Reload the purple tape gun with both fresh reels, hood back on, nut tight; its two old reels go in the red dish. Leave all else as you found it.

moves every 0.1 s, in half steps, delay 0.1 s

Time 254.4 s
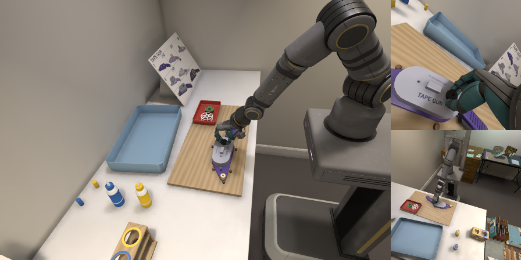C540 R513648408500600500418500557019t512523604i518555605m503555604e572535373

Rt502515496i499490497
R501500503500506500500t502513496i499491497m500499499
R502502505500530500500t502512497i499492498m501500500
R502502505501562498500t501512497
R502502505501594498500e513628310
R497498501502616501500i500492498
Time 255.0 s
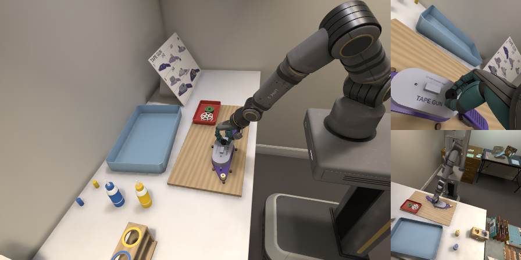C540 R513648408501600499438502579019t514523604i518555605m504555604e573544355

R496498500502630501500
R496498500504638502500
R497498501504642502500
R500500504503644499500
R500500504503644499500
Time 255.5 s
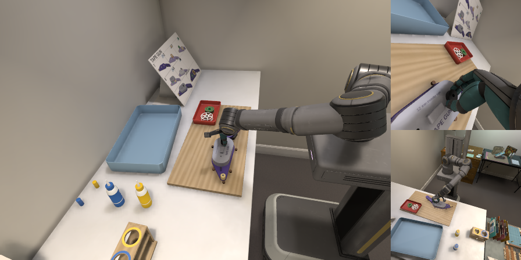C540 R513648408499600499522502597019t510523604i518555605m504555604e569575341

R500500504501644498500t504511497i499493498
R503500504501644498500
R503500504499642497500t505510498
R503498504499642497500
R502500505496642498500t504511497i499491497m500498499
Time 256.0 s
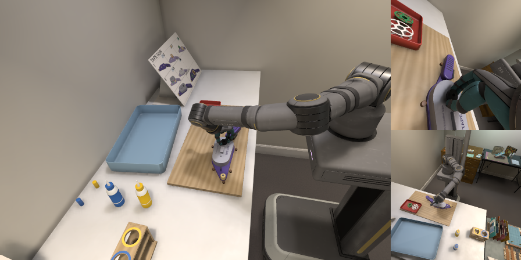C540 R513648408499600500596501529020t511523604i518556605m504556604e554580363

R502500505498644499500t504513496i499489497m500496499e470476606
R500500504498644499500
R501498503498644499500t504515496
R501498503498644499500t503514496
R501500503497644501500t503513497
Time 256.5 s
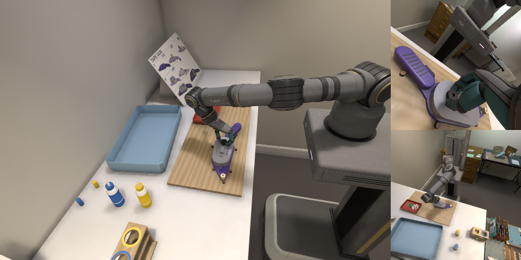C540 R513648408500600501573501431019t513524604i517556605m504555604e550574379

R502500501497644501500t502512497i500490498
R502500501497642501500
R499500502498642499500t503511497m499497499
R499502502499644497500t503510497i499492497
R499502502501644498500t503508498i499493498m499498500
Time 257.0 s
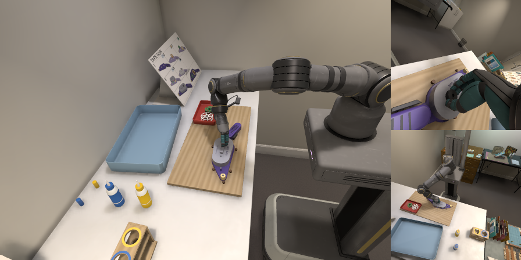C540 R513648408499600499477499403019t513523604i518556606m504555604e553562376

R500502500501644498500t501507498i499494498m500499500e542440438
R502500501500642500500t500508498i499493498
R502500501500642500500i500494498e554452426
R501500503500640500500t500510497i500493498
R501500503501640498500e561462430
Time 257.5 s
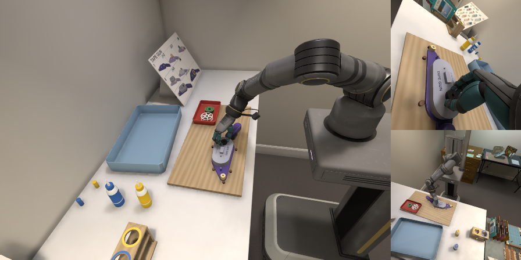C540 R513648408500600500404500474020t513522604i518555605m504554604e564550362

R502500501501640498500t501511497m500498499
R502500501503642499500t501513497i499492498
R499500502502642501500t501514497i499491498m500497499
R499500502502642501500
R498500504503640499500t501511497i499493498m500498499
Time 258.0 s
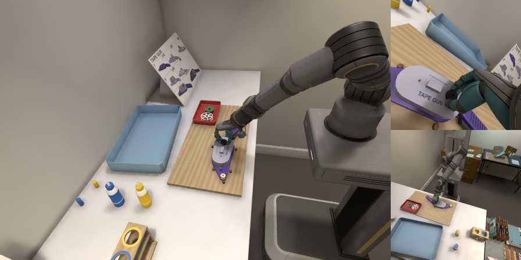C540 R513648408499600499429500571019t512522604i518555605m504554604e572541359

R501500503501640498500t502511497m500499499
R501500503501642498500t502510498i499495499m500500499
R499500502499642497500t502508498i500497499m500501500
R499500502499642497500t502510498i500495499
R499502502498640499500t502511497m500499500
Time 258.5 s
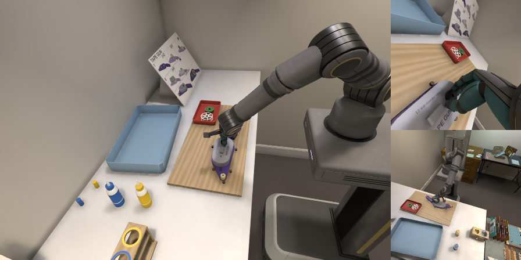C540 R513648408499600500527500596020t512522605i518555605m504554604e563550365

R499502502500640500500t502512497i499493498m500499500
R498502504500640500500t502511497i499494498
R498502504498640499500t502510498i499493498
R500502504498640499500
R500502504498636499500t502511498i500492498
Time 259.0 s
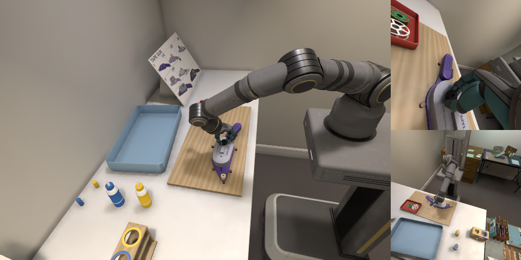C540 R513648408499600500597500525020t512523604i517555605m503554604e552563378

R502502505498620499500e485534548
R501504507499600497500e488554501
R499502506500568500500t503511497i499493498e491560469
R497502505499536502500t504507498i499496499
Rt505507499m500499500
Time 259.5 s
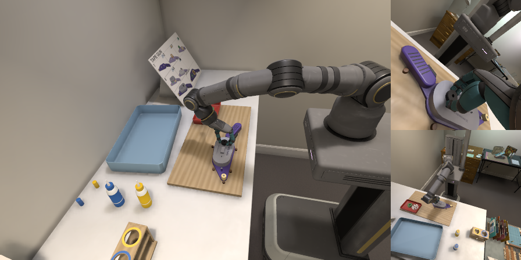C540 R513648407501600500587499451019t510523604i518555605m503555604e550573380

hold
Rt503509498i500492498m500498500
Rm500498499
Rt502506499i500495499
R500502504502500501500t501502500i500499500m500499500
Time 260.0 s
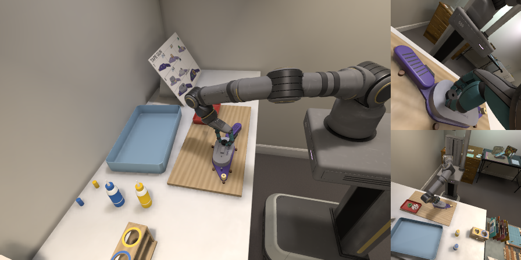C540 R513648408500600499586500448019t512523604i518556606m503555604e550573380

Rt500499500i499501500m500501500
Rt500498500i499502500m500502500e500506496
Rt500498500i500502500m500503500
R498502504500500500500t500497500i500503500m500503500
R498500504500494500500t501494500i500506500m500505500
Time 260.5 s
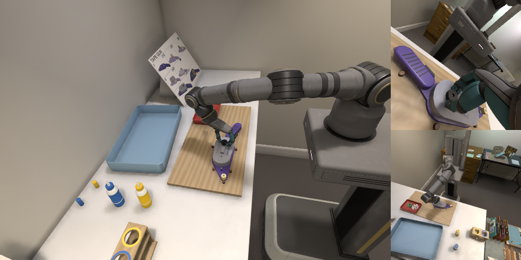C540 R513648408500600500585500448024t512521605i518558606m503558604e550574379

R500492504500468500500t501494500i500506500
R500486504500438500500t501494500m500503501
R499484502500402500500t500498500i500501500
R499486502502378501500t500501500i500499500e518492422
R499490502500364500500e532484402
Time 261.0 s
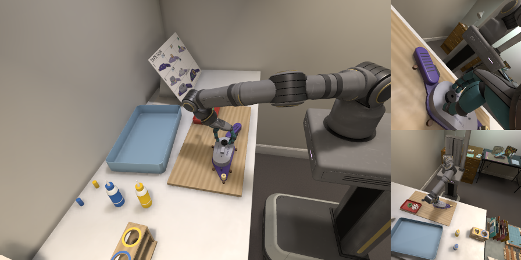C540 R513646408500600500600500495035t513515605i517563606m503562605e552573372

R499492502500360500500e542474396
R499496502500358500500e557464394
R500498500502358501500i500499500
R502498501502356501500
R502498501503356499500
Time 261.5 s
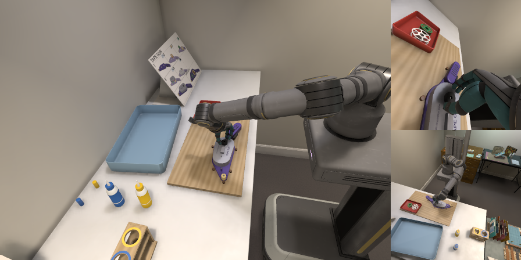C540 R513645408499600499546502589033t513516605i517562606m503562605e563565351

R502498501503356499500
R502498501502358501500
R502500501502358501500
R502500501500358500500
R502502501499360502500
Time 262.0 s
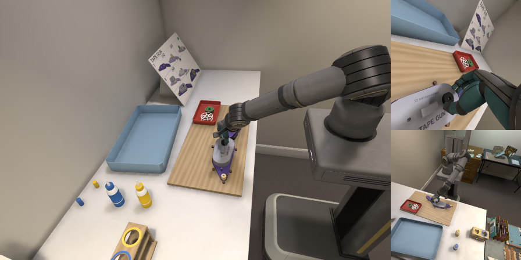C540 R513646408502600500446501584033t513516605i517562606m503562605e574546352

R502500501499362502500
R499496497498366504500e502422691
R495492496497370505500
R495490496496374505500e513474664
R496490498496378505500e509496631
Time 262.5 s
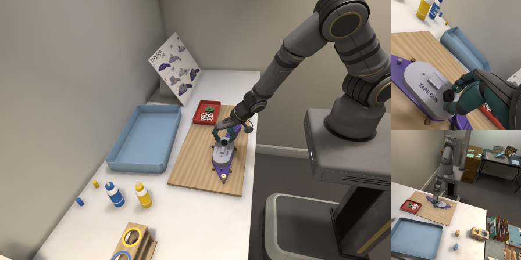C540 R512645408500600502400500503033t513516605i517562606m503562605e573531387

R498492499496378503500e496514594
R502498501496372500500e477532565
R505502503496364498500
R509504504498360495500
R509502504500358496500
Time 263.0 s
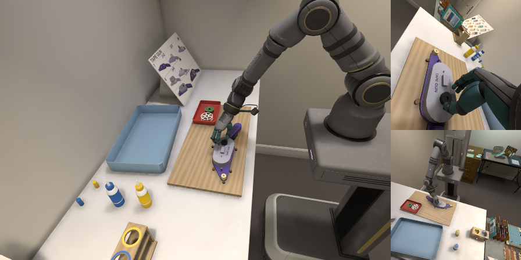C540 R512645407498600500433499425033t513516605i517562606m503562605e569538401

R506502505500358496500
R505500504499358497500
R505500504499358497500
R503500504500360500500
R502500505500360500500e455572456
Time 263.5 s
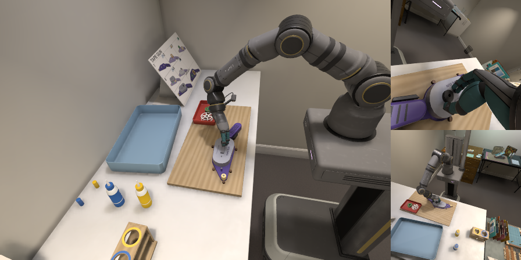C540 R513645408499600500532500405033t513516605i517562606m503562605e558553402

R500500504500360500500e456572422
R499500502501360498500e463568399
R499500497503358499500e478552382
R499500497503358499500e493542369
R500498500500358500500e512536354
